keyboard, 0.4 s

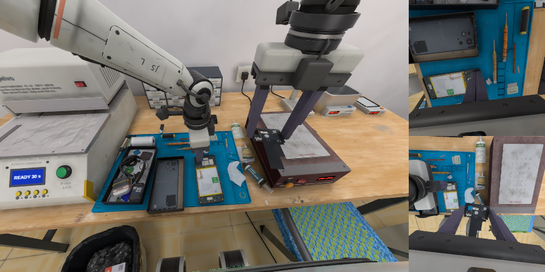R 145 214 222, 0 100 0, 100 0 -6, 70. L -17 394 281, 1 100 4, -13 -4 99, 0. Base. Head -5 46. Camera 418, 0 72 70, 100 0 0

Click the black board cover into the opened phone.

R> x3 L> a2 f13 s4 z5
